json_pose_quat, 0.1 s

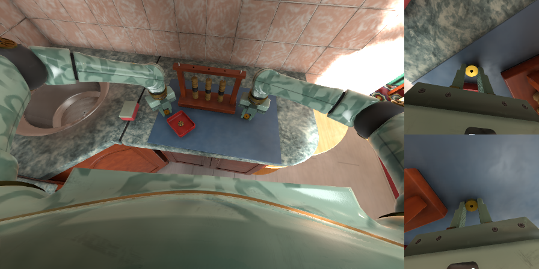R 472 -180 25, 0 1 -100, -30 -95 0, 26. L 469 201 26, 1 1 -100, 63 -78 0, 26. Base. Camera 101 4 560, 44 3 -90, 7 -100 0
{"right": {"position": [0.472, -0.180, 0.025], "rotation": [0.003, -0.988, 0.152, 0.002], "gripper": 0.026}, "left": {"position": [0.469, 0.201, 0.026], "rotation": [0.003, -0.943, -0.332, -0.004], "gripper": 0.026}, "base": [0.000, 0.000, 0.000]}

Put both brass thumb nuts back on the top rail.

{"right": {"position": [0.472, -0.181, 0.038], "rotation": [0.003, -0.990, 0.141, 0.002], "gripper": 0.000}, "left": {"position": [0.469, 0.201, 0.037], "rotation": [0.003, -0.940, -0.340, -0.004], "gripper": 0.000}}
